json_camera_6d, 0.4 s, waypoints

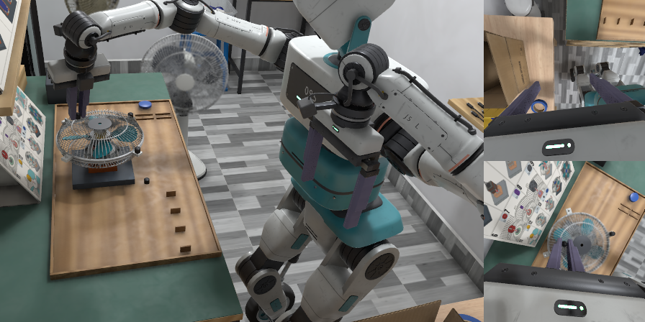R -410 -121 1228, -29 60 75, 81 -27 52, 14. L 159 65 903, -10 81 58, -45 -56 70, 128. Base. Camera 865, 10 -81 -58
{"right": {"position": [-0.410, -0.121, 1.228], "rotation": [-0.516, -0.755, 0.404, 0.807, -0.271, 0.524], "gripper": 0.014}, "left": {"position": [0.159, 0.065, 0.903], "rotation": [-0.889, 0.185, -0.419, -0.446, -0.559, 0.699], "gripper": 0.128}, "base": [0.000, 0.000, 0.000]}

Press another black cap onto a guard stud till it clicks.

{"right": {"position": [-0.461, -0.174, 1.287], "rotation": [-0.730, -0.650, 0.211, 0.580, -0.426, 0.695], "gripper": 0.000}, "left": {"position": [0.158, 0.065, 0.903], "rotation": [-0.889, 0.185, -0.419, -0.446, -0.558, 0.700], "gripper": 0.128}, "base": [0.000, 0.000, 0.000]}
